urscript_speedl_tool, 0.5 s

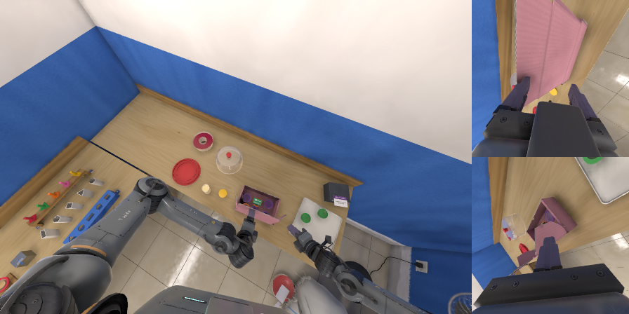R 266 832 -4, -31 77 56, 37 64 -68, 0. L 60 790 30, 20 82 53, -30 57 -77, 79. Base. Head 10 66. Camera 1045, 0 91 41, 100 0 0

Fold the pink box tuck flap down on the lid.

speedl(in_tool([0.000, 0.000, 0.000, 0.00, 0.00, 0.00]), a=5) # right
rq_move(255) # right
speedl(in_tool([0.002, -0.099, 0.101, -0.24, 0.00, 0.00]), a=5) # left
rq_move(41) # left
set_base([0.000, 0.000, 0.000])
set_head([0.00, 0.00])
